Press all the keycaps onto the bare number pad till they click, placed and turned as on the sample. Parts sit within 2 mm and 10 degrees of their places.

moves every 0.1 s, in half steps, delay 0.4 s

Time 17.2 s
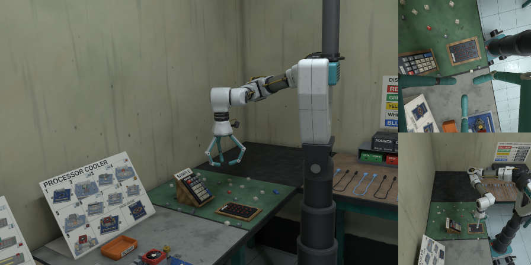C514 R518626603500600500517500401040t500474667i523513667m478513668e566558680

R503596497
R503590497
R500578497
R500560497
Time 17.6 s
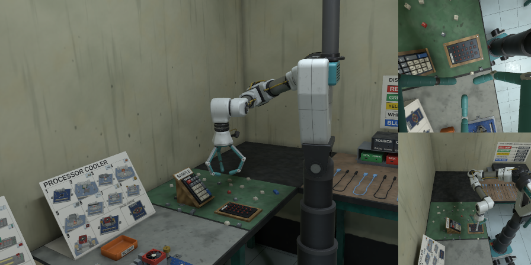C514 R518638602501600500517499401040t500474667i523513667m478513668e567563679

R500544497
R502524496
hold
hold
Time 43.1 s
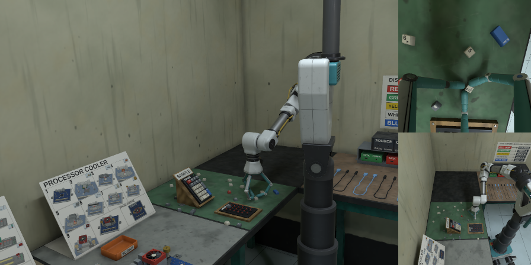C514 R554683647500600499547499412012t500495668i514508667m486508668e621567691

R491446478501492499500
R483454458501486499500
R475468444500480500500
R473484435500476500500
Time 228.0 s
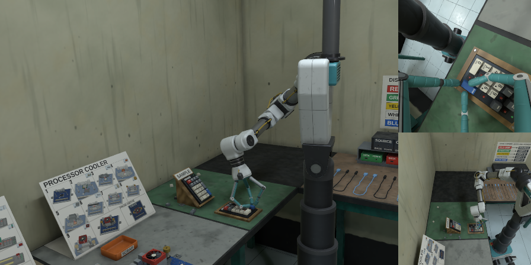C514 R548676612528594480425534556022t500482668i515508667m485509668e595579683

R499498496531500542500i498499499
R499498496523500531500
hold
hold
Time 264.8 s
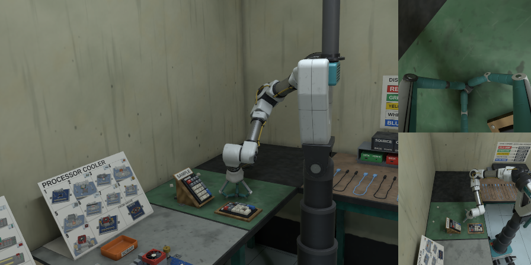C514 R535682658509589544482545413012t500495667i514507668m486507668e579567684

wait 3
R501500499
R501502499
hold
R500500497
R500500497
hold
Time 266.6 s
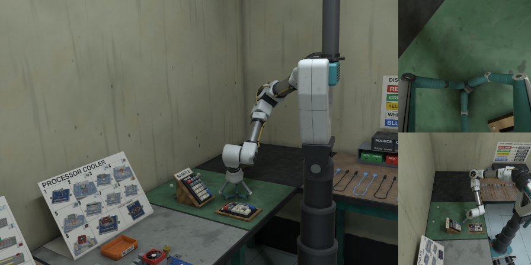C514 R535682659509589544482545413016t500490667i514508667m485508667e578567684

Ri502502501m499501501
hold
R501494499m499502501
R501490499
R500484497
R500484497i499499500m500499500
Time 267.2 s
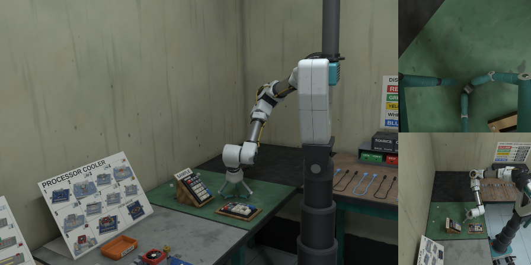C514 R535682659509589544482545413033t500477667i520511667m480511667e578567684

hold
hold
hold
R501488499496504504500t500497501i502501500m498501500
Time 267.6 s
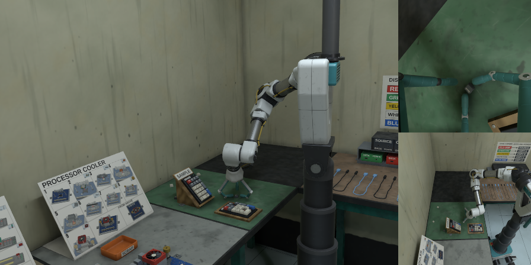C514 R535681659509589544482545413035t500477667i521513668m479513668e579566684

R501482499488512508500t500497501
R503482500475522515500t500497500
R506490500465532519500
R507498502461538520500
R506500500460538518500
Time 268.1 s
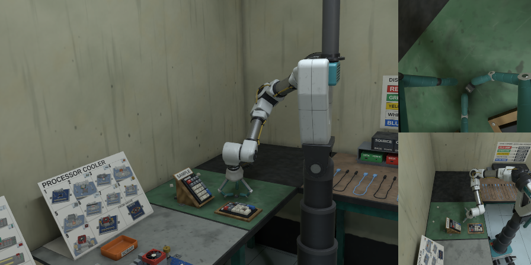C514 R535680659509590544481545412035t500476667i521512668m479512668e579566685

R504502499463536516500e570474522
R504504499467530512500
R503506500474524508500
R501508499481518504500
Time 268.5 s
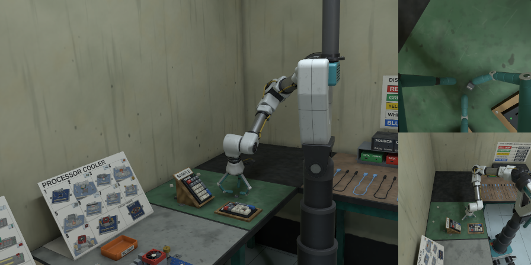C514 R536679658506596526463526411039t500473668i522513668m478513668e591562690

R501506499489510502500
hold
hold
hold
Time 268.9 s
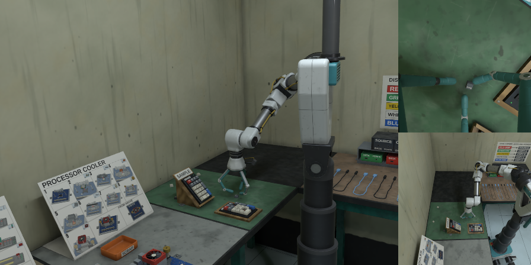C514 R536680657501600505444505417039t500473668i522513668m478513668e601558693

R499496496500484500500
R497498497500468500500
R496500496500458500500
R497502497501458501500
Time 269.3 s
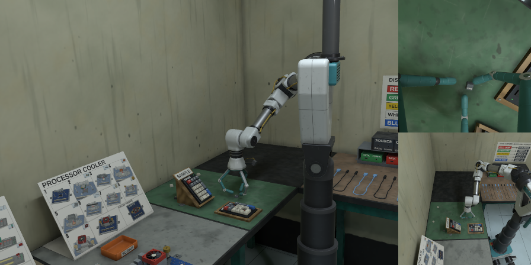C514 R536681657500600500441500420039t500473668i522513668m478513668e603558693

R497500497501470501500
hold
hold
hold
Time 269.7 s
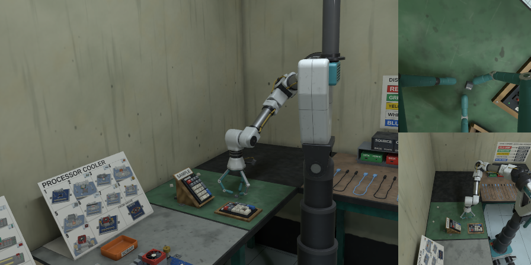C514 R535681656500600499456500410039t500473668i522513668m478513668e602558693

R500502497t500503500i497499500m503499500
R501506499t500505500i495497500m505497500
R501506499t500505500
R501504499t500505500i495497500m505497500
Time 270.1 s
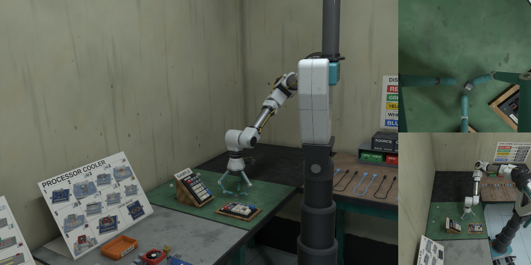C514 R535681656500600500466500406039t500473668i522513668m478513668e602558693

Rt500505500i495497500m505497500
Rt500505500i495497500m505497500
Rt500505500i495497500m505497500
Rt500505500i495497500m505497500
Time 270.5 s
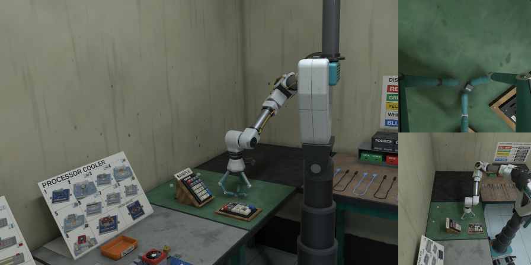C514 R535682657500600500465500406029t500479667i518510668m482510668e601558693

Rt500505500i499500499m501500499
Rt500505500
Rt500505500
Rt500505500
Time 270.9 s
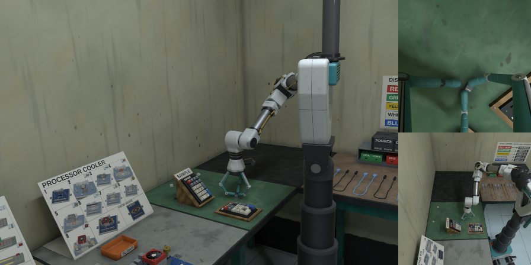C514 R535683656499600500465500406017t500485667i513507668m487507668e601558693

Rt500505500i499500500
Rt500505500
Rt500500499i498499499m503499499
hold
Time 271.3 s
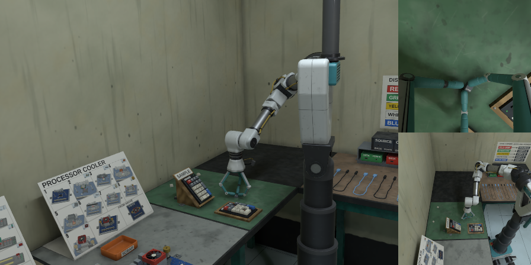C514 R535683657500600500465500406013t500492667i513507668m487507668e601558693

R502494496
R502482496
R500466494
R499450487500504500500
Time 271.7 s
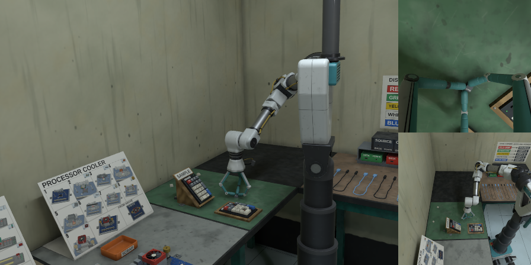C514 R535683657500600500465500406010t500496667i513507668m487507668e601558693

R494444473501508499500i497500499
R489454447501514499500e482490501
R486470426501520499500
R483484414500522500500m502500499
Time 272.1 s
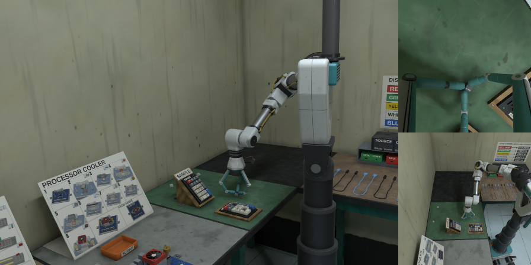C514 R535679656499600500465500406011t500494666i514506668m487506667e602557693

R483494412499524499500
R483500412500524500500
R485506419500522500500
R488514437500516500500
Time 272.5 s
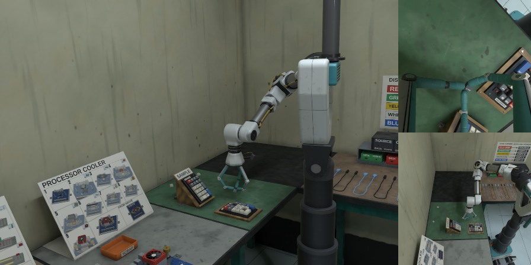C514 R533672647500600500457500410011t500494666i513507668m487506668e599556694

R492518459500510500500
R497514479
hold
hold
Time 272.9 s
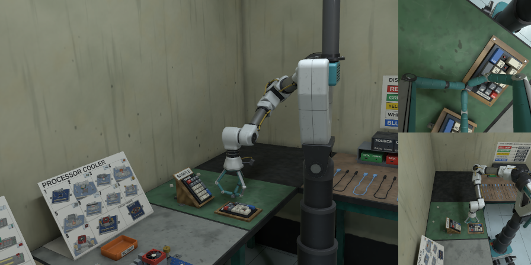C514 R530673631500600500444500417011t500494666i513507668m487507668e589563689

hold
R501502499
R503506497
R503508497
R501508499
R501506499
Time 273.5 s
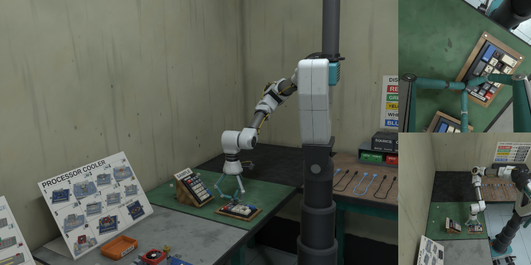C514 R529675629500600500442500419011t500494666i513507668m487507668e587565688

R501506499
hold
R500500497t500501500i498499499
Rm501499500
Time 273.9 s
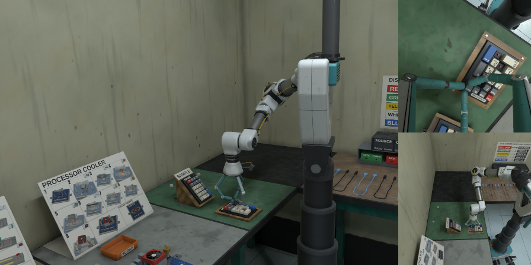C514 R529677629500600500442500419011t500494666i513507668m487507668e588566687

hold
hold
Rm501500500
Rt500499500m500501500
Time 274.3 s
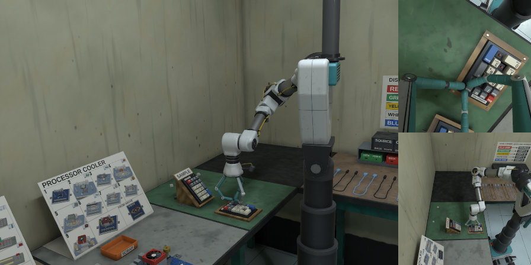C514 R529678629500600500442500419008t500494666i511506667m489506667e588566687

Rt500494501i502501501m498502501
Rt500489501i505503501m495503501
Rt500489501m495503501
Ri505503501m495502501
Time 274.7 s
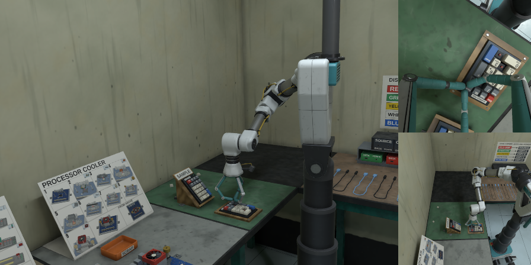C514 R529678629500600500442500419006t500495666i510506666m490506666e587566687

hold
Ri501500500m499500500
hold
R500496497
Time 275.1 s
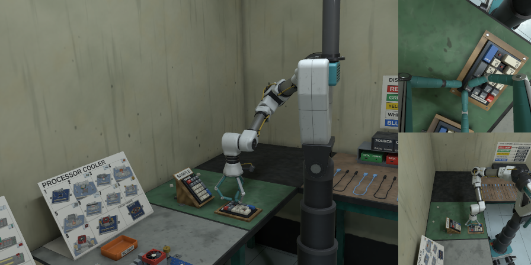C514 R529678629500600500442500419019t500485667i514508667m486508667e587566687

R500494497
R499492496
R497490491
R496492490
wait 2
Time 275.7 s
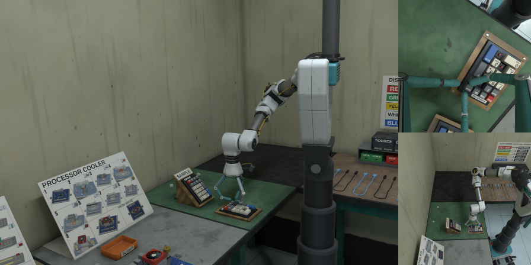C514 R529677629500600500442500419023t500482668i516509667m484509667e587566687

hold
R497498494t500504500i497499500m503499500
R496498490t500505500i496498500m504498500
R496498490t500505500i496498500m504498500
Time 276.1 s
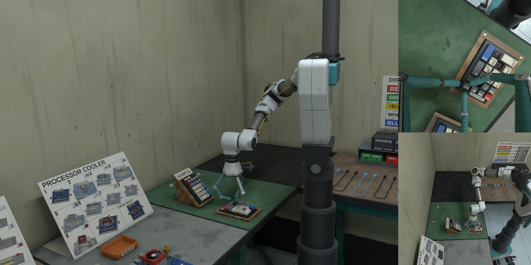C514 R529676628500600500442500419023t500482668i516509667m484509667e587566687

Rt500505500i496498500m504497500
R500500497t500505500i496498500m504497500
R500502497t500505500i496498500m504498500
R500506497t500505500i496498500m504498500e499496501
R500510497t500505500i496498500m504498500
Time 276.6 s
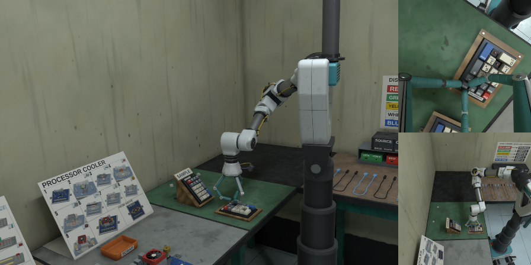C514 R528676627500600500442500419015t500487668i513507667m488507667e586567687

R500512497t500504500i496498500m504498500
R502516496i496497500m504497500
R502516496t500500501i500499500m501499500
Rt500502499i497498498m503498498
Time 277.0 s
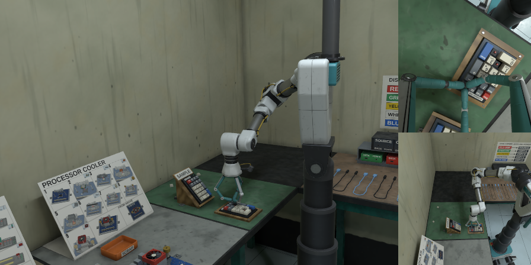C514 R528677627500600500442500419004t500494668i508505667m492504667e585567686

R502508496t500505498i494496496m506496496
R502500496t500506498i493495496m508495496
R503492497t500506498
R503488497
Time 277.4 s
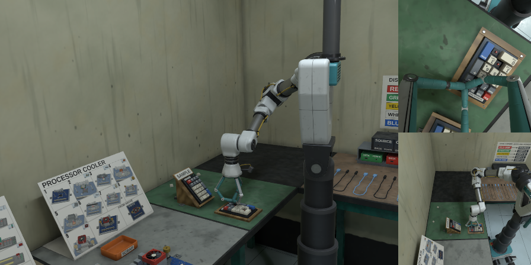C514 R528678627500600500442500419000t500496667i506504667m494503668e585567686

R503488497i493496496m507496496
hold
hold
hold
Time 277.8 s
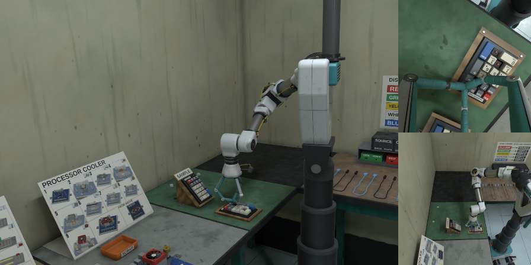C514 R528678627500600500442500419000t500496666i506503667m495503667e585567686

hold
R500496497
Rt500501500i498498499m503499499e505500506
Re507504507
Rt500501499i498499499m502499499e508510509
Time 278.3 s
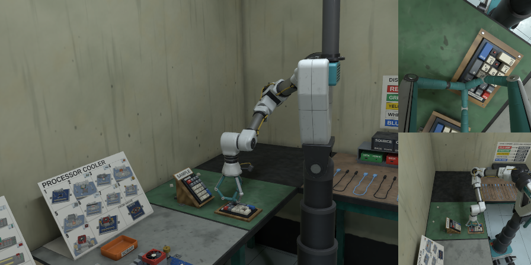C514 R528676627500600500442500419000t500496666i505503667m495503667e585566687

Re508514509
R501496499500500500500e508516512
Re508520512
Re508522512
R500496497i497498498e508522512
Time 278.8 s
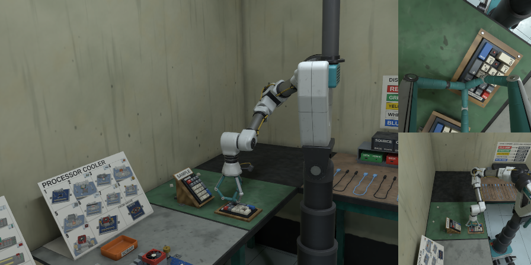C514 R528676627500600500442500419000t500495667i506504667m495503668e585567687

Re507524510
Re507524510
Re507524510
R500498497e507524510
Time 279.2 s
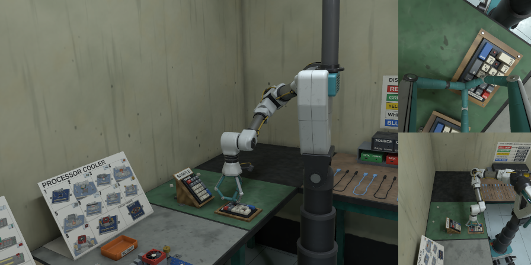C514 R528676627500600500442500419000t500495667i506504667m494503668e586571689

Re505524512
Rt500502499e505526512
Re504522510
Re504518507
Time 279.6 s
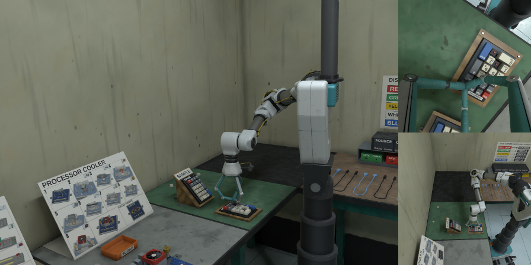C514 R528676627500600500442500419000t500495667i506504667m494503668e587575690

R500500497
Re506508503
hold
hold
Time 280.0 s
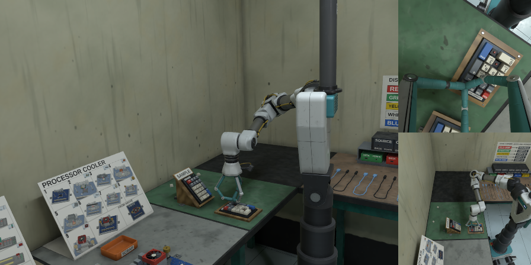C514 R528676627500600500442500419000t500495667i506504667m494503668e587581692

hold
R500494497
R500476497t500499500i500499499m500500499
R496452504501498501500t500490501i507504500m493505500
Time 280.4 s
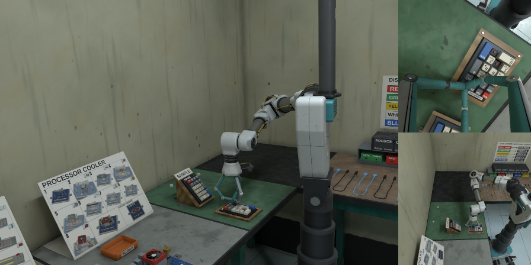C514 R528676627500600500442500419000t500495667i506504667m494503668e587582693

R481436526504492502500t500481501i515508500m485508500
R463430551507488502500t500481500i516509500m484509500
R445436573511482500500i511506500
R435444585514480501500
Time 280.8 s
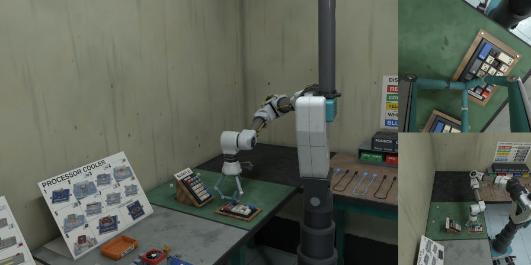C514 R528674627500600500442500419000t500494667i506504667m494504667e587581693

R430450589514476501500t500499500
R430454592514476501500e490462501
R429454594514476501500
R429454594517478501500
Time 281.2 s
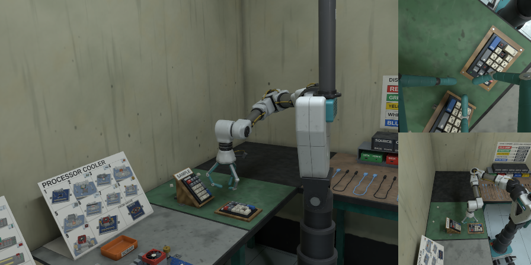C514 R521663637499600504449503414039t500474667i522513667m478513667e588574694

R429454594517478501500
R429456594517478501500
R426464594518476499500
R422474592520474498500e464484487
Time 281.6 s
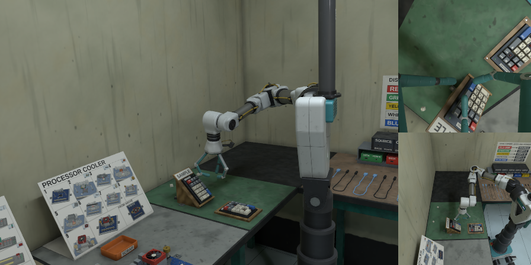C514 R508655654497599512462510408040t500474667i523513667m477513667e586568694

R416494586523472498500e454492483
R412514579526472498500e443502477
R411538569527472497500
R410556562528472495500
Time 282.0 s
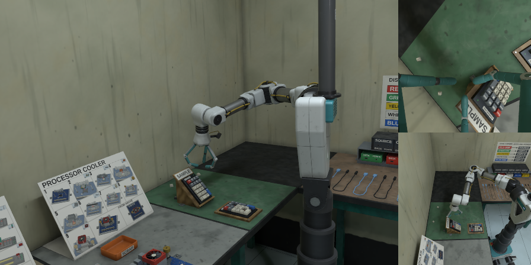C514 R494648672496598522475520405040t500474667i523513667m477513667e582564693

R410568556530474497500
R412574552530474497500
R415574549528474495500
R419576545528476495500e426550438
